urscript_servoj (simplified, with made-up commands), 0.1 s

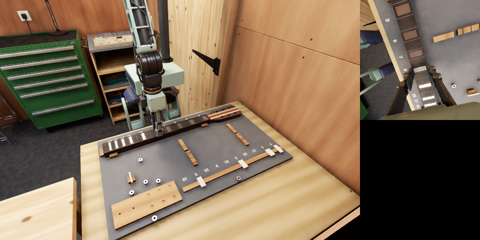R joints 39 20 24 136 -18 26 -87, 344 -96 60, 0 0 -100, 100 -5 0, 39. Torso joints 397. Base. Camera 879 -261 561, -69 35 -64, 46 89 -1
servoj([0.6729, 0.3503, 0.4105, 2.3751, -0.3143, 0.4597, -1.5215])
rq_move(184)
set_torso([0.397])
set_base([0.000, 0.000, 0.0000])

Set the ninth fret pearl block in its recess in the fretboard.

servoj([0.6784, 0.3466, 0.4128, 2.3757, -0.3113, 0.4612, -1.5268])
rq_move(190)
